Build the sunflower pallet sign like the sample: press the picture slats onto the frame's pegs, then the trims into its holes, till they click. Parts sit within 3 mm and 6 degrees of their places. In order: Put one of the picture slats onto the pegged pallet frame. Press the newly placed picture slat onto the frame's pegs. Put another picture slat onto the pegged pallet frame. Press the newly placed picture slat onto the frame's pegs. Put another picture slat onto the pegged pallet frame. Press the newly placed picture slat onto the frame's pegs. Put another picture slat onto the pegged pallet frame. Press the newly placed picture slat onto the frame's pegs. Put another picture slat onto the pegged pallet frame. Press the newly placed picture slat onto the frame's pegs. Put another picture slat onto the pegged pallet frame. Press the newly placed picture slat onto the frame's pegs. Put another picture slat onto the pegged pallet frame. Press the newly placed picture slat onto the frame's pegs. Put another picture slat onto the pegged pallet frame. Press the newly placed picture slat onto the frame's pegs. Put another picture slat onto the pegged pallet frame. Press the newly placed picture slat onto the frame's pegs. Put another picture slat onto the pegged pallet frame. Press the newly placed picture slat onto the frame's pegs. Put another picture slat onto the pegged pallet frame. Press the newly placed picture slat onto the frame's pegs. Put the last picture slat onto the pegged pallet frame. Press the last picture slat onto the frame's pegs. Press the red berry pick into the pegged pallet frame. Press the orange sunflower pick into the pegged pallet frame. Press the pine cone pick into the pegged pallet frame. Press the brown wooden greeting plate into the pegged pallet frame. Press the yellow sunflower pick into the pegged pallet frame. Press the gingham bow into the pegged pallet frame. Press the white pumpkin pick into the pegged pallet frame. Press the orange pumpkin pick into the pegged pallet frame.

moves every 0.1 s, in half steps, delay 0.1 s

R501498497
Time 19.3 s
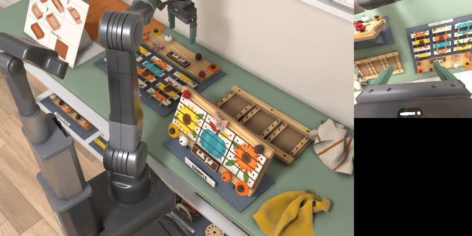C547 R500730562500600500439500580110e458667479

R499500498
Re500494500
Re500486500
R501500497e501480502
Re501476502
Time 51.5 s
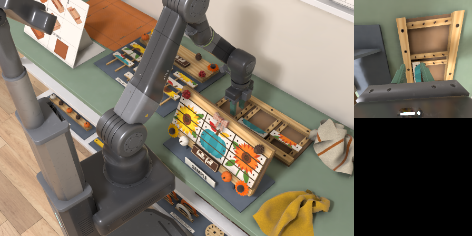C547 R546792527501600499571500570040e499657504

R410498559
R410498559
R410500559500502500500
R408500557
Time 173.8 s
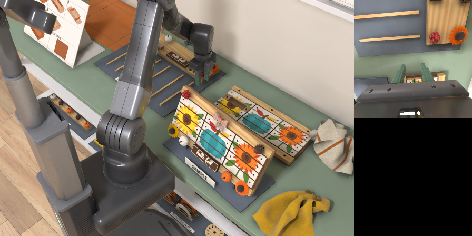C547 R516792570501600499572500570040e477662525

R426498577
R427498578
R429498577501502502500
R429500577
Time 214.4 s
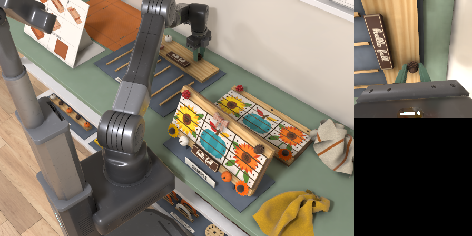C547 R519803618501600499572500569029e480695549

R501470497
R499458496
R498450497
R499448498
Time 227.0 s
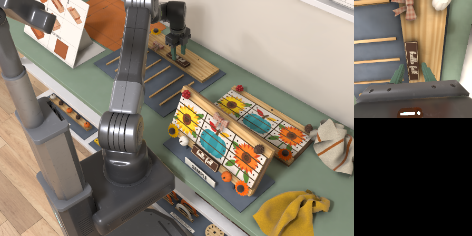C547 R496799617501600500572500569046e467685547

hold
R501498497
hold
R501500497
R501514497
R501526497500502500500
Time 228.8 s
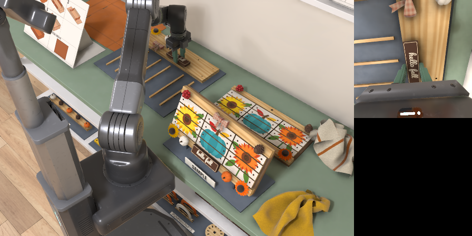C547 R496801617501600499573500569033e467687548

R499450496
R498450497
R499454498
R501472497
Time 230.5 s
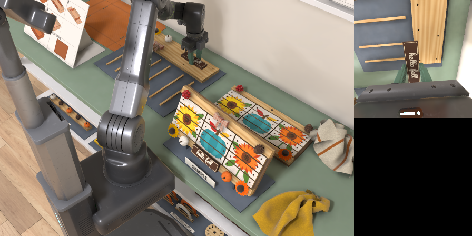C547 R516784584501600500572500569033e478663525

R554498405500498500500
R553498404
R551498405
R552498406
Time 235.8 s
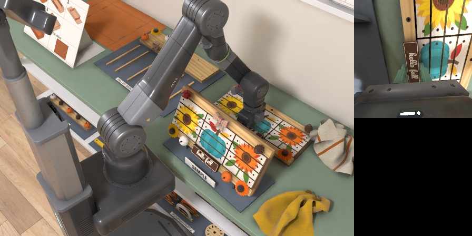C547 R561803507501600499570500571033e515664497

hold
hold
hold
R498498501
R500500500502500499510
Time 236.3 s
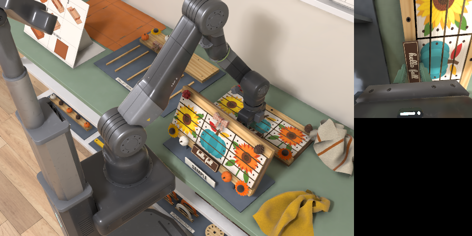C547 R561803507500600499570501571033e515664497

R500500500502500499509
hold
hold
R497498499
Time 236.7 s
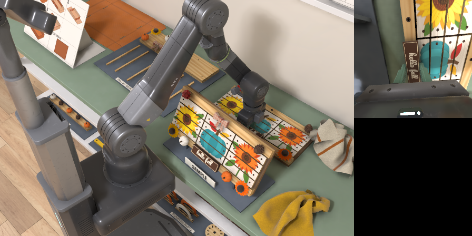C547 R561803507501600500570499571043e515664497

hold
R497494499
R499468498
R499440498
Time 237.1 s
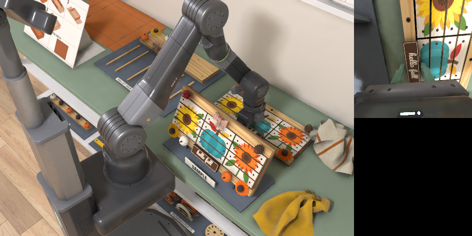C547 R561802507501600500570500571042e513663496

R497430499
R497440499
R499466498
R499488498
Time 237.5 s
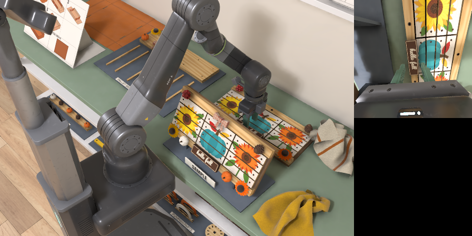C547 R561789507501600500570499571042e507656492

hold
hold
B499503501
B498513506
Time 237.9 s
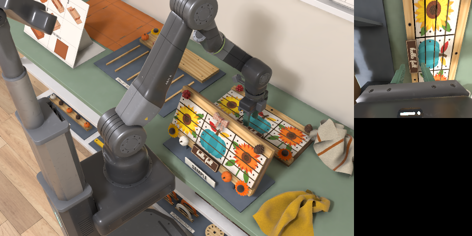C547 R561788507501600500570500571042e506656492

B496526512
B493540517
B491550521
B490556525
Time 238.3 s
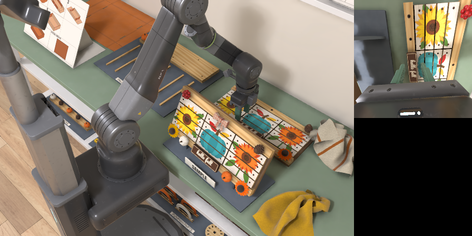C547 R549788520501600500567500574042e492656506

B490559527
B490559526
B490555524
B491547521
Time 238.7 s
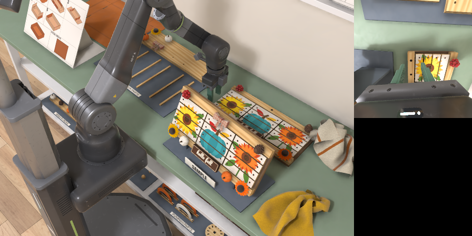C547 R524788546501600500561500579042e468656527

B493537517
B496524511
B499511505
hold
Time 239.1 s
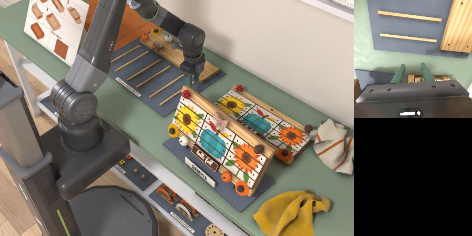C547 R508788560501600500558500582042e457656536

hold
hold
hold
hold
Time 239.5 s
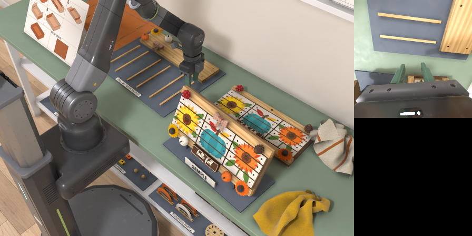C547 R509788559501600500558500582042e457656536

hold
R487498530500502500496
R477498564
R466500588500504500500
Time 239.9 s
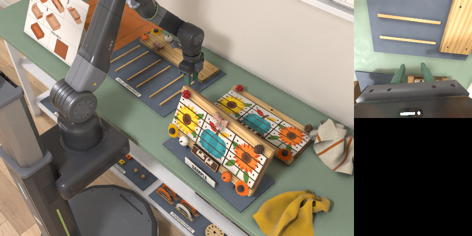C547 R507788564501600500558500581042e456657539

R462498599500506500500
R460498604
R462498604502504499500
R462498604502506499500
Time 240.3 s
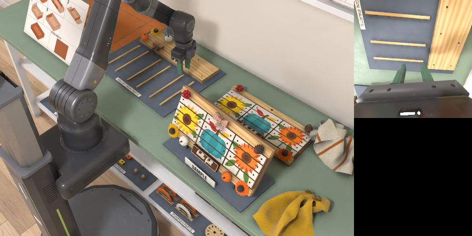C547 R499788586501600499561500579038e450660550

R462498604503506501500
R461498606501504502500
R463498605500504500500
R462498604502506499500
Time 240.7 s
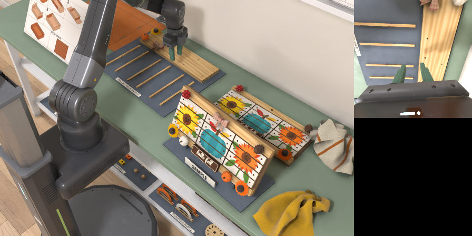C547 R491788609501600499564500577038e444667561

R462498604502506499500
R462498604501506502500
R462500604501504502500
R464500603502504499500
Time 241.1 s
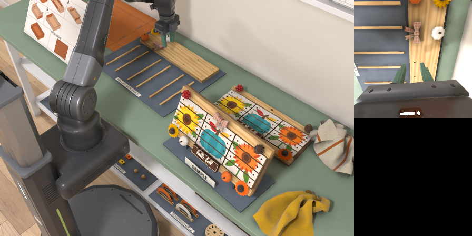C547 R482788632501600499568500574038e439676572

R462498604502506499500
R462500604502506499500
R463504601502504499500
R469510589503504501500
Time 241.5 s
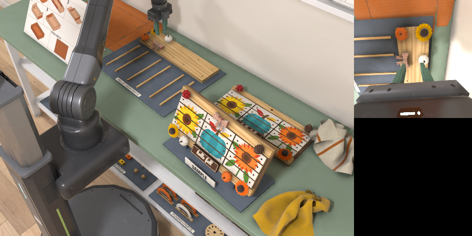C547 R474788655501600499570500571038e434690583

R475514574501504502500
R482522552
R486526535502502499500
R493522519
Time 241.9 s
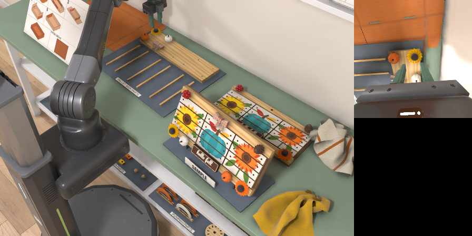C547 R469793670501600499572500569038e432704591

R497516508
R500510500
R499504498
hold
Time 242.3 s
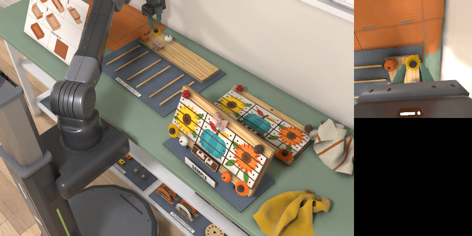C547 R468796672501600500572499569038e432707592

R499500498
hold
hold
hold
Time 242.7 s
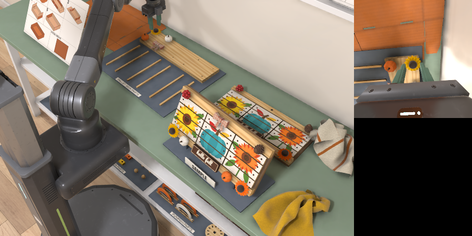C547 R468797672501600500572499569038e432707592

hold
R502496495
hold
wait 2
R503510492
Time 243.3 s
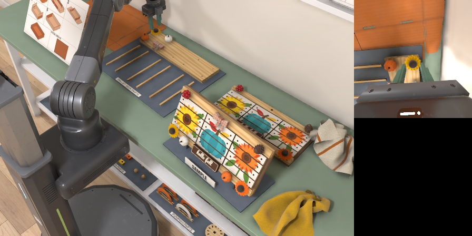C547 R468796672501600500572499569038e432707592

R506522489
R505522491
R502514495
R501506497
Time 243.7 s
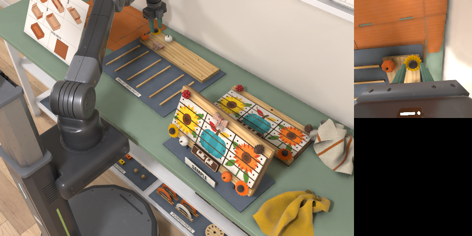C547 R469801671501600500572499569038e433708592

hold
hold
R501498497500500500462
hold
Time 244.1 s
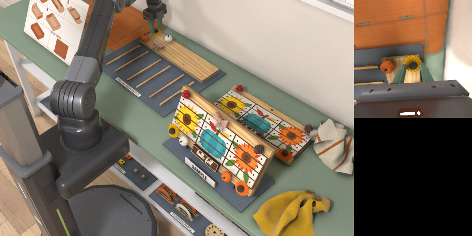C547 R469801671501600500572499569038e433708592

hold
hold
R498496496
hold
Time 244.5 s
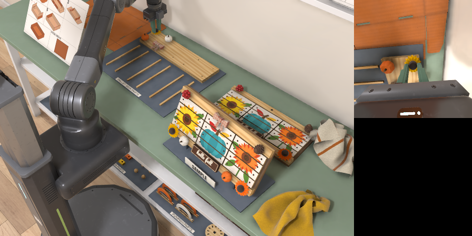C547 R469801671501600500572499569020e433708592

R499494498
R501486497
R501472497
R500458496
